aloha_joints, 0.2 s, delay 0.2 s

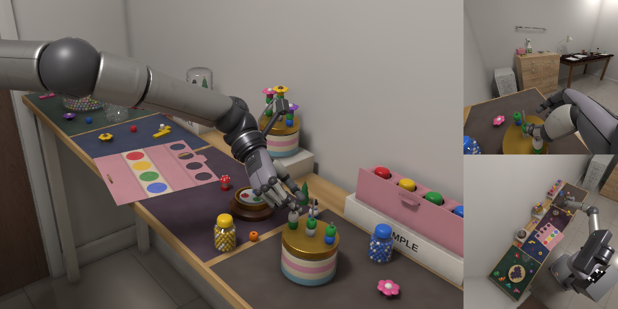R joints 103 47 46 69 51 76 -4, 607 -474 144, 64 -40 -66, -53 -85 0, 14, tips 13 21 105, 13 58 105, 6 37 61, -8 34 55. Torso joints 799. Base. Camera 257 -1094 609, 30 83 -47, 94 -34 1
[1.791, 0.815, 0.810, 1.198, 0.897, 1.328, -0.064, 0.17, 0.013, 0.021, 0.105, 0.013, 0.058, 0.105, 0.006, 0.037, 0.061, -0.008, 0.034, 0.055, 0.799, 0.000, 0.000, 0.000]

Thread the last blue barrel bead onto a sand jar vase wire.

[1.819, 0.838, 0.799, 1.296, 0.870, 1.352, -0.032, 0.17, 0.013, 0.021, 0.105, 0.013, 0.058, 0.105, 0.005, 0.037, 0.062, -0.008, 0.034, 0.054, 0.799, 0.000, 0.000, 0.000]
